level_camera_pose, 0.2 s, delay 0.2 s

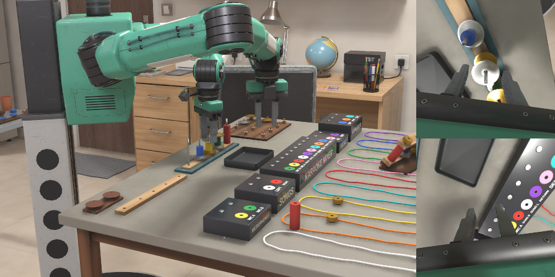R 158 418 1630, 0 100 0, 99 0 12, 34. L -9 499 1780, -1 100 0, -46 0 89, 55. Base. Camera 569, -1 27 96, 100 2 0
R540604657500600500599500512034 L498625695499600500454500589055 B500500500

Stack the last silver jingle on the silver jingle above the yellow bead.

L498623695500600500455500589060
